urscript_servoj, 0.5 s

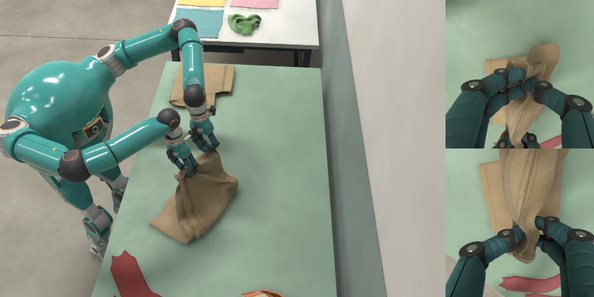R joints 123 33 -78 78 -86 89 -106, 553 32 974, 15 0 -99, 99 -4 15, 0, tips 0 -1 141, 12 16 145, -12 15 146. L joints 135 61 -104 93 -71 74 53, 565 150 984, 15 0 -99, 99 -4 15, 0, tips 0 13 143, 12 -1 144, -12 0 142. Torso joints 410. Base. Camera 1157 -623 2099, -37 54 -75, 84 54 -3
servoj([2.1467, 0.5835, -1.3569, 1.3578, -1.4992, 1.5529, -1.8544]) # right
rq_move(255) # right
set_thumb([0.000, -0.001, 0.141]) # right
set_index([0.012, 0.016, 0.145]) # right
set_middle([-0.012, 0.015, 0.146]) # right
servoj([2.3614, 1.0602, -1.8065, 1.6252, -1.2400, 1.2885, 0.9312]) # left
rq_move(255) # left
set_thumb([0.000, 0.013, 0.143]) # left
set_index([0.012, -0.001, 0.144]) # left
set_middle([-0.012, 0.000, 0.142]) # left
set_torso([0.410])
set_base([0.000, 0.000, 0.0000])

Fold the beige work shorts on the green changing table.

servoj([2.2193, 0.6369, -1.3433, 1.3825, -1.5545, 1.5609, -1.8834]) # right
set_thumb([0.000, 0.018, 0.128]) # right
set_index([0.012, -0.002, 0.137]) # right
set_middle([-0.012, -0.005, 0.137]) # right
servoj([2.4396, 1.0541, -1.7728, 1.5963, -1.2876, 1.3124, 0.9785]) # left
set_thumb([0.000, -0.010, 0.130]) # left
set_index([0.012, 0.016, 0.135]) # left
set_middle([-0.012, 0.013, 0.135]) # left
